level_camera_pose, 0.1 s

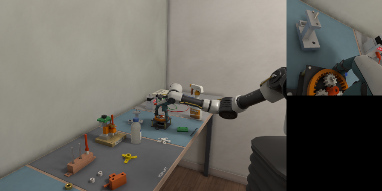R 117 505 1323, 0 100 1, -58 -1 82, 87, tips 15 -4 124, 24 99 126, 7 98 125, -10 43 56, -22 41 51. Base. Camera 567, 0 26 96, 100 1 0
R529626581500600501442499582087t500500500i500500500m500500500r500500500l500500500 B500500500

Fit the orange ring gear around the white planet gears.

R529626581500600501442499582090t500497500i500503499m500503499r500499500l501499500
